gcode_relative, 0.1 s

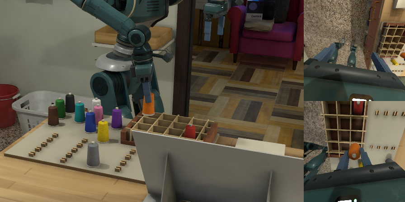R 359 -464 180, 15 8 -99, 46 -89 0, 33. L 410 -75 324, 0 0 -100, 0 -100 0, 110. Base. Camera 1154 -1820 772, -47 81 -36, 86 51 3

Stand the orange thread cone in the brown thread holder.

T1 G91 G1 X8.6 Y3.5 Z-1.7 A0.0 B0.0 C0.3 S0.3
